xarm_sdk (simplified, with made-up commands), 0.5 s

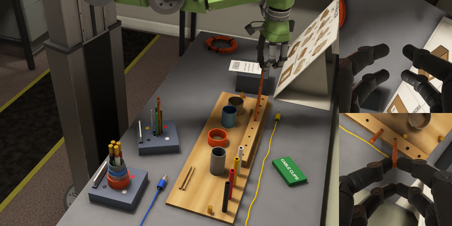R 519 122 1017, 0 0 -100, -74 67 0, 2, tips 18 -9 147, 18 9 147, -18 5 146, -18 -5 146. L 354 575 957, 0 -1 -100, 82 58 0, 15, tips 18 16 147, 18 -15 147, -18 -15 147, -18 15 147. Base. Camera 841 -904 1626, -44 66 -61, 83 55 0
right.set_servo_cartesian([518.8, 122.1, 1016.5, 179.9, 0.3, -132.3])
right.set_gripper_position(13)
right.move_thumb(18.2, -9.3, 146.7)
right.move_index(18.4, 8.6, 146.6)
right.move_middle(-18.4, 5.2, 145.5)
right.move_ring(-18.4, -5.1, 145.6)
left.set_servo_cartesian([354.5, 575.2, 957.1, -179.8, 0.5, 125.2])
left.set_gripper_position(101)
left.move_thumb(18.4, 15.5, 146.6)
left.move_index(18.4, -15.4, 146.8)
left.move_middle(-18.4, -15.4, 146.8)
left.move_ring(-18.4, 15.4, 146.8)
base.move(0.0, 0.0, 0.0)

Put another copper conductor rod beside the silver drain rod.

right.set_servo_cartesian([451.5, 47.3, 1050.7, 180.1, 0.2, -146.7])
right.set_gripper_position(0)
right.move_thumb(18.2, 6.8, 138.9)
right.move_index(18.4, -14.7, 134.7)
right.move_middle(-18.4, -14.9, 134.8)
right.move_ring(-18.4, 15.0, 134.8)
left.set_servo_cartesian([354.1, 574.9, 957.4, -179.8, 0.5, 125.2])
left.set_gripper_position(103)
left.move_thumb(18.4, 16.2, 145.9)
left.move_index(18.4, -15.7, 146.9)
left.move_middle(-18.4, -15.7, 146.9)
left.move_ring(-18.4, 15.7, 146.9)
base.move(-0.1, -0.1, 0.0)
